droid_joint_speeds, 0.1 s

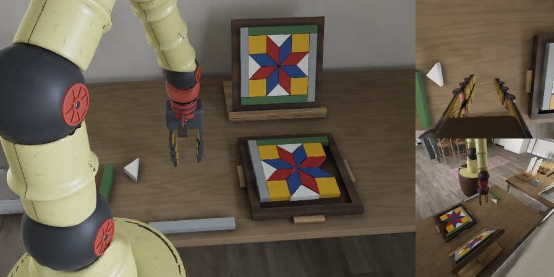R joints 24 7 42 105 -1 26 -22, 440 -183 75, 0 -1 -100, -3 -100 1, 49. Torso joints 237. Base. Camera -317 -177 870, 72 -6 -70, -8 -100 0

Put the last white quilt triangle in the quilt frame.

[-0.55, -0.06, 0.03, 0.10, -0.07, -0.03, 0.65, 0.63, 0.000, 0.000, 0.000, 0.00]
